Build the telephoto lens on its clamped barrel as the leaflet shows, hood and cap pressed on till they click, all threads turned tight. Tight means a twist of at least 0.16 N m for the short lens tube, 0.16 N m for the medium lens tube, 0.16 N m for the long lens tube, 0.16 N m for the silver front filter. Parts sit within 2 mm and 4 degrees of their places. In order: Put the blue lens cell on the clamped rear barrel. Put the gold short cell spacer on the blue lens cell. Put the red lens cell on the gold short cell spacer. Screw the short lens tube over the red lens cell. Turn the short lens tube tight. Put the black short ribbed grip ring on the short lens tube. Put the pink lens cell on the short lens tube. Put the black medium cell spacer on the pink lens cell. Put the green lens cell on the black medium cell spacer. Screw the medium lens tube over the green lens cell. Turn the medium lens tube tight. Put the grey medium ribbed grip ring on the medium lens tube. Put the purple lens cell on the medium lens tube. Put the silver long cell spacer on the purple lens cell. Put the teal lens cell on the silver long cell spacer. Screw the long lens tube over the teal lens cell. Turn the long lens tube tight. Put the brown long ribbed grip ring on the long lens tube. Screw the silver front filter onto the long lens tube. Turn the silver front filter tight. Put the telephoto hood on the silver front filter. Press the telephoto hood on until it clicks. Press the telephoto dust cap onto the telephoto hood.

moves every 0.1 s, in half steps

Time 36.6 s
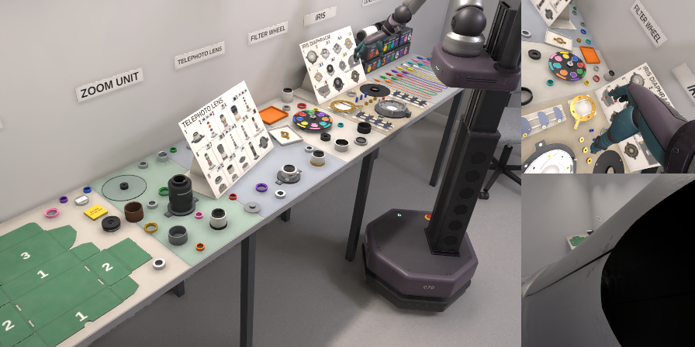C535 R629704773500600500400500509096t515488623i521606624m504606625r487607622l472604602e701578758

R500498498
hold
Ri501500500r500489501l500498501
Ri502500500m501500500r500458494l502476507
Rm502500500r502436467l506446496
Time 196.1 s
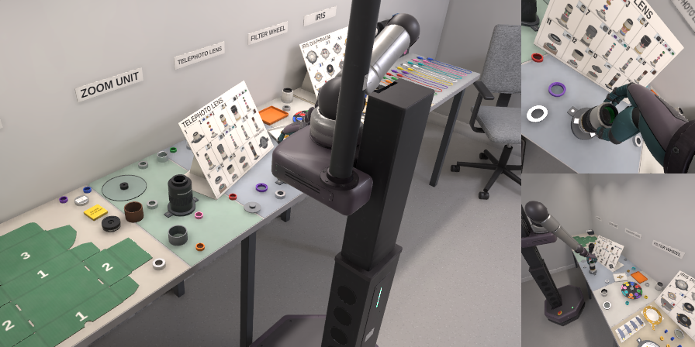C535 R534737626500600500417500556048t514515625i524578626m506578626r490543556l478542551e603612592

R498500496500474500500t500494500i500505500m500505500
R498500498500454500500t501492500i500508500m500509500r500500503l500500503
R500500498500426498500t501494500i500506500m501506500r500499504l501498505e591612445
R504498502502404498500t501497500r500498507l501497506
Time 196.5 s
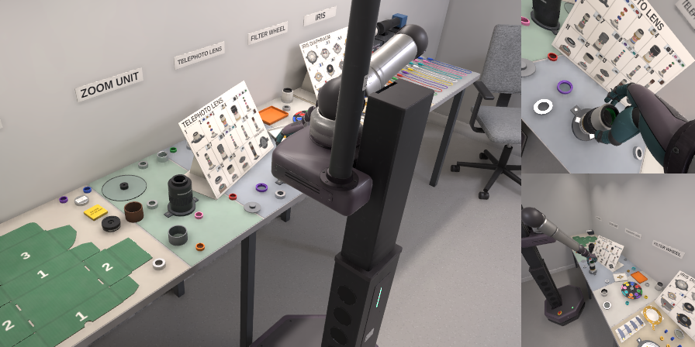C535 R533737626500600499407500536063t515508625i524585626m506586626r490543558l478542553e612621588

R504496502502390500500r500499504l500499503
R504498500500382502500t500501500m500499500r500500503l500500502
R502498498498380502500r500500502l500500502
R500498496498378502500r500500502
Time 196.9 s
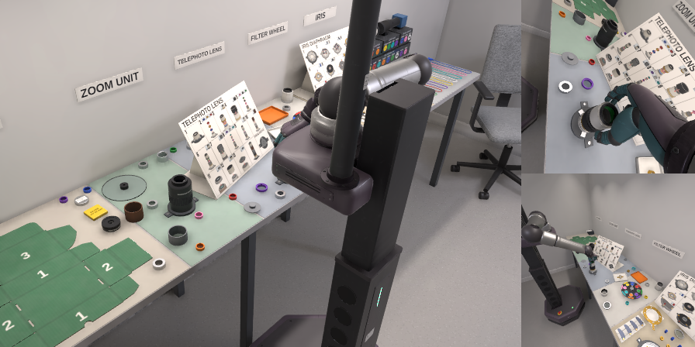C535 R534737627500600501403501474063t515508624i524586626m506586626r490542563l478540557e615640586

R498498496498378500500
R496498496498384500500r500499501l501500501
R498496496498416500500r500499501
R498496496498452500500l501499501
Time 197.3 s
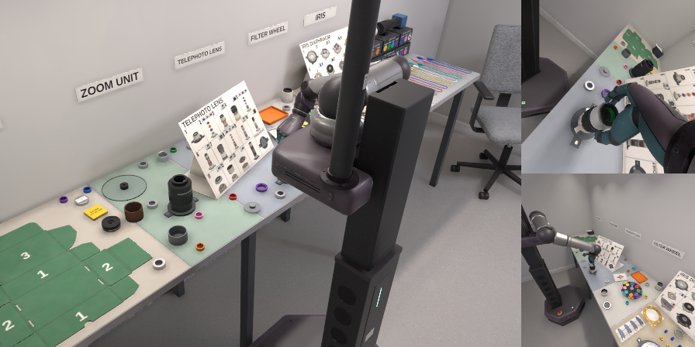C535 R534737626499600500438500422063t515508625i524586626m506585626r490541565l479540559e603644596

Rr500499501
hold
Rr500500501
hold
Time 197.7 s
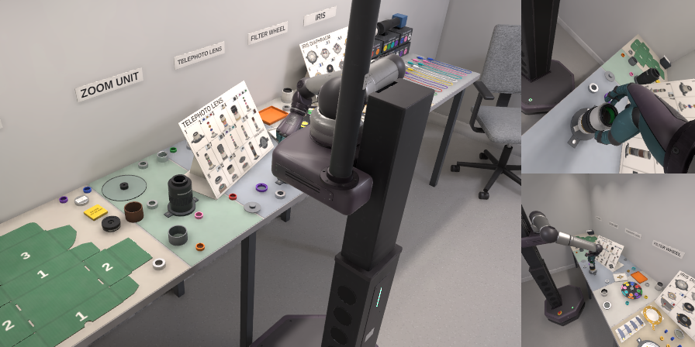C535 R534737626500600499445499417063t515508625i524586626m506585626r490540566l479539560e601644597

Rt500511500i500489500m500488500
Rt500512500
Rt500511500i500489500m500488500
Rt500499500i500499500m500499500
Rt500510498i499496499m500495498r500500498l500501499
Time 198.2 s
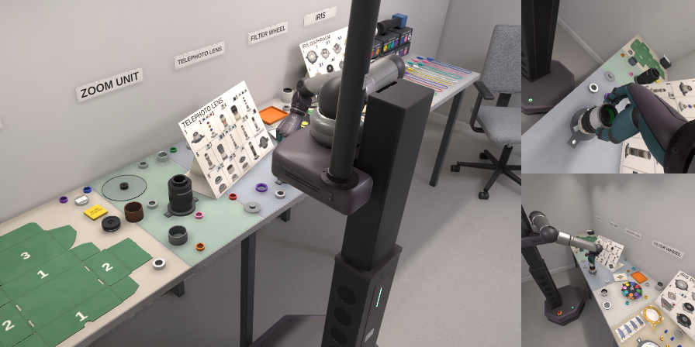C535 R534737626500600499445499417048t515514625i524577626m506577626r490540566l479539560e600643597

R500500498t501522496i499491498m500490496r500500497l500500497
Rt502530493i498487497m499486495l501500497
Rt502528494r500500497l501500497
R500498498502514500500t502530493i498486498m500484496r500500497l501501497
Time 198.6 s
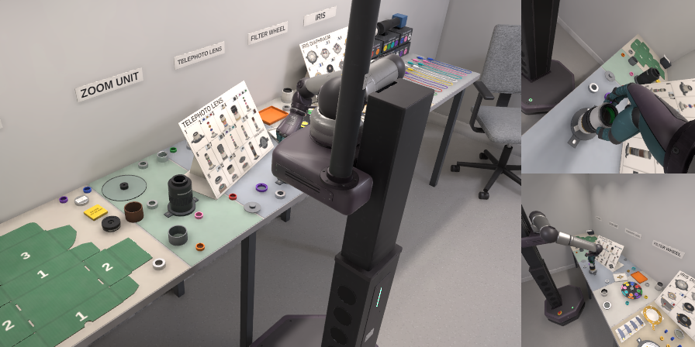C535 R534737626500600499445499417045t515516624i524576625m506576625r490540563l479539557e600644597

R498498498502540500500
R500498498502566500500r500500497l500500498
R500498498500582500500i499486497l500500498
R500500498500592500500r500501497l500500498
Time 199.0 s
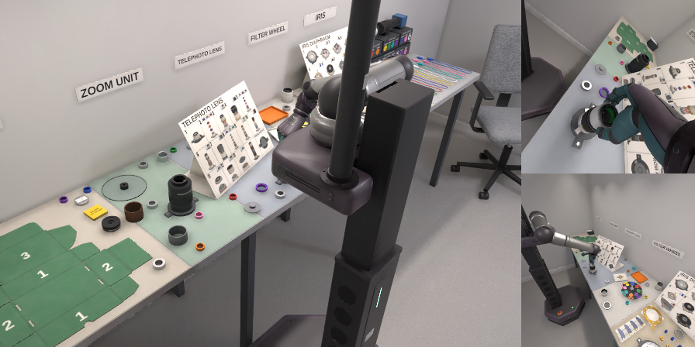C535 R534737626500600500423500436045t515516624i524576626m506576625r490540560l479540554e607643593

R500500498500598500500
R500498498500596500500r500501498l500501498
R500498498500586500500
R500498498500570500500
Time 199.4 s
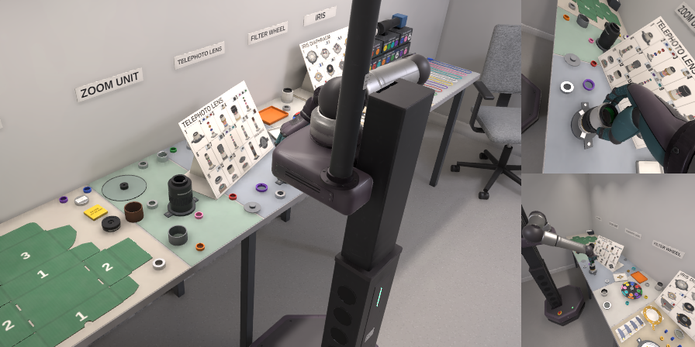C535 R534737626500600500401500484045t514516624i525575625m507576625r490541557l479541552e616638585

R500498498502550500500t504530492r499501499l500501499
R500498498502536500500
R500498498502528500500
R500498498500526500500t507530493r500502499
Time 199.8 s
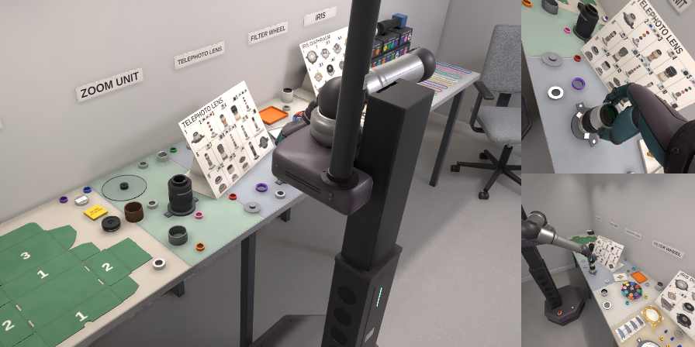C535 R534737626500600500400500509045t512516624i525575625m507577626r490542556l478541551e617633584

R500498498500526500500
R500498498500522500500
R500498498500518500500t509530493
R500500498500514500500
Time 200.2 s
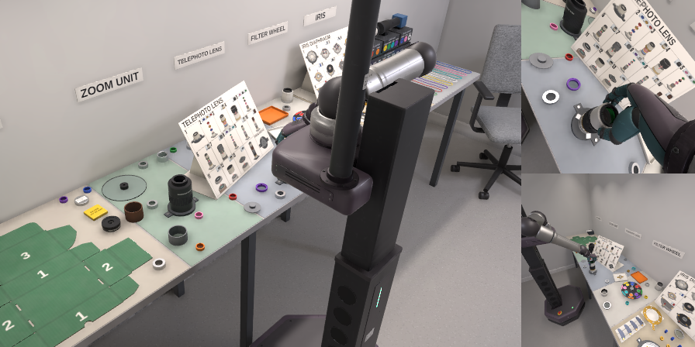C535 R533737626500600500402500521045t512516624i525575625m507577626r490543556l478542551e617629584

R500500498500510500500
R500500498500510500500
R500498498500510498500
R500498498500500500500t510530492i496486497m498483495
